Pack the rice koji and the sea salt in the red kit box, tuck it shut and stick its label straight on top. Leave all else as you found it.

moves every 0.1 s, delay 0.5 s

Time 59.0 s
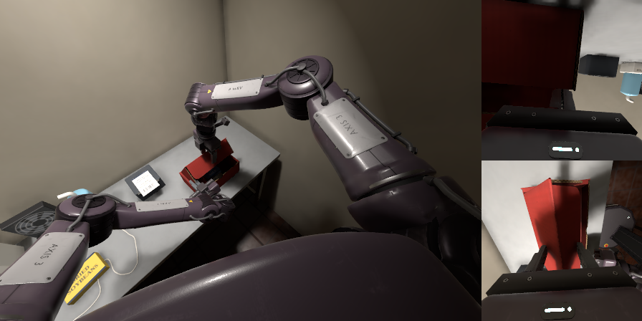C554 R464644358490599497571504429059e531546324 L445660339431526567431501428002e417591275

hold
L504497495
L512495487
L516493480
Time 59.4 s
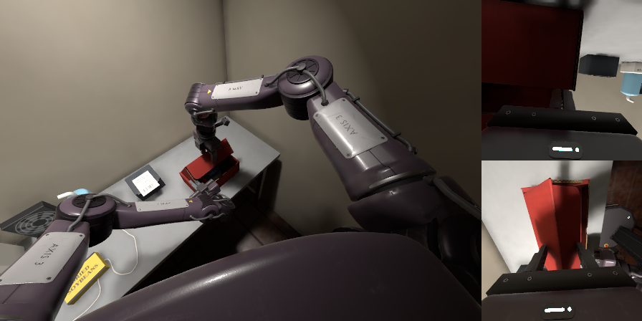C554 R464644358490599497571504429059e531546324 L445660339431526567430501428005e417591276

L514493478
R502502498502500501500 L505494477
R503505496504500503500 L493496475
R505507495505500504500 L486497476499500501500
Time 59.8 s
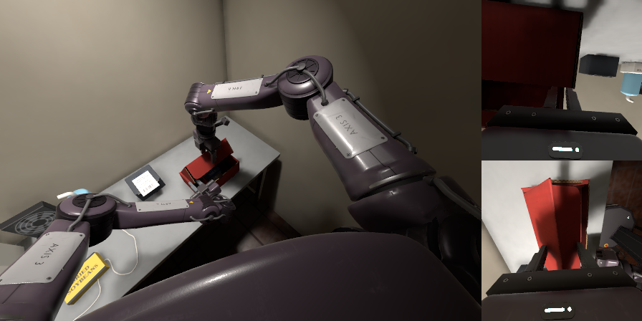C554 R464644358490599497571504429059e531545324 L447660337431526568430502429016e417591276

R505507495505499505500 L484498479498501504500
R505508495504499505500 L483499485495502508500
R505508494504500505500 L482500492491503513500
R505509494505500505500 L479501497489504517500
